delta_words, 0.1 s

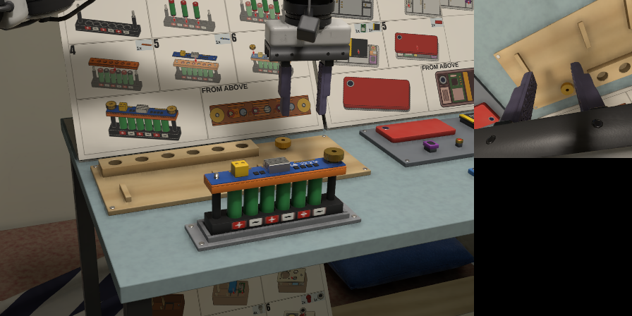R 100 329 916, 0 100 0, -99 0 -13, 42. Base. Camera 438, 1 41 91, 100 -1 0

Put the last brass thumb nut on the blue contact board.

R left 7 down 11 away 27 ccw 21 B500500500
